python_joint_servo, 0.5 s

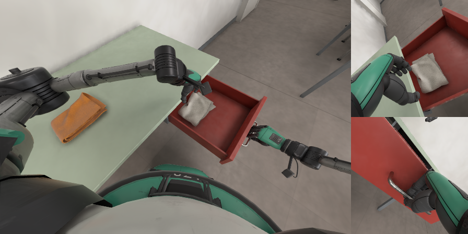R joints 68 80 -121 93 34 37 11, 376 -323 694, 38 26 -89, 46 78 43, 0, tips 14 39 124, 20 50 125, 4 47 124, -13 53 122, -28 49 109. L joints 70 40 -75 124 43 -75 51, 433 6 900, 0 1 -100, -86 50 1, 56, tips 15 -11 124, 21 -82 125, 4 -83 125, -12 -83 122, -27 -85 109. Torso joints 243. Base. Head 9 54. Camera 123 11 1276, 47 9 -88, 15 -99 -2
right.servo_j([1.179, 1.390, -2.105, 1.626, 0.594, 0.640, 0.190])
right.gripper.move(0.000)
right.move_thumb(0.014, 0.039, 0.124)
right.move_index(0.020, 0.050, 0.125)
right.move_middle(0.004, 0.047, 0.124)
right.move_ring(-0.013, 0.053, 0.122)
right.move_little(-0.028, 0.049, 0.109)
left.servo_j([1.222, 0.694, -1.314, 2.160, 0.743, -1.307, 0.895])
left.gripper.move(0.056)
left.move_thumb(0.015, -0.011, 0.124)
left.move_index(0.021, -0.082, 0.125)
left.move_middle(0.004, -0.083, 0.125)
left.move_ring(-0.012, -0.083, 0.122)
left.move_little(-0.027, -0.085, 0.109)
torso.move(0.243)
base.move(0.000, 0.000, 0.000)
head.move(0.149, 0.950)

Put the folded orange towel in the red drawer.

right.servo_j([1.179, 1.378, -2.096, 1.632, 0.604, 0.620, 0.184])
right.move_thumb(0.017, 0.056, 0.118)
right.move_index(0.020, 0.042, 0.122)
right.move_middle(0.004, 0.045, 0.123)
right.move_ring(-0.012, 0.052, 0.121)
right.move_little(-0.024, 0.048, 0.109)
left.servo_j([1.218, 0.801, -1.275, 2.169, 0.810, -1.251, 0.814])
left.move_little(-0.028, -0.085, 0.110)
